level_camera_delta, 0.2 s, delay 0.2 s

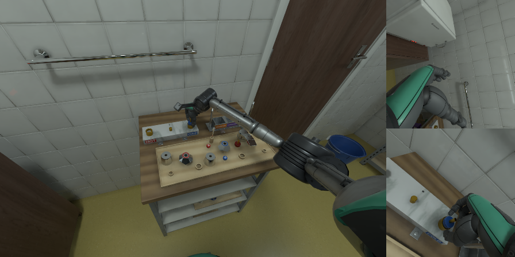R 0 485 557, -1 100 1, -38 -1 93, 21, tips 10 22 124, 16 72 125, 6 44 66, -10 42 58, -22 41 52. L -509 109 -19, 25 -17 95, 86 -41 -30, 96, tips 15 12 123, 21 -106 124, 4 -106 125, -13 -107 122, -28 -104 102. Base. Head -16 38. Camera 549, 2 69 72, 100 -3 0

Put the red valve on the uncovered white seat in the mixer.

R499481500500500500501t505499501i499501500m500499507r500498507l501497506 L500500500 B500500500 E500500
